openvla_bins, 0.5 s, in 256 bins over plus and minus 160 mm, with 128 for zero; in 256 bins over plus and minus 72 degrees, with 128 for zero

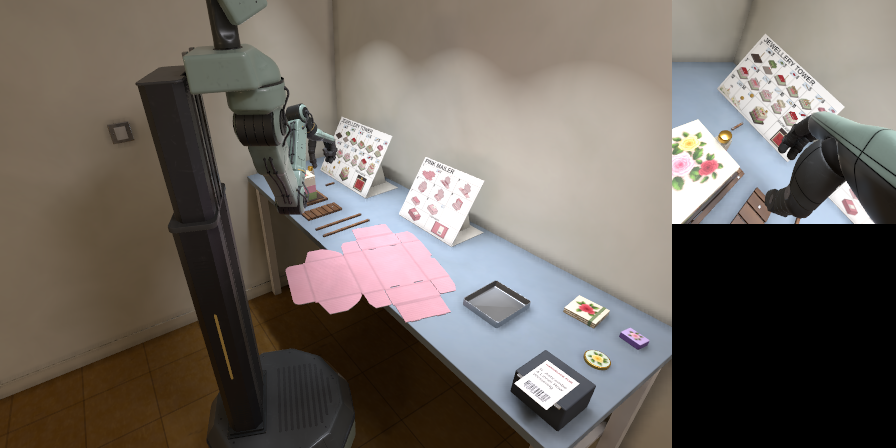R -59 -266 1685, 4 86 50, 72 -38 58, 60, tips 19 16 148, 31 96 150, 8 96 150, -13 49 79. Base. Camera 824, -5 -86 -50

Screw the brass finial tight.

done
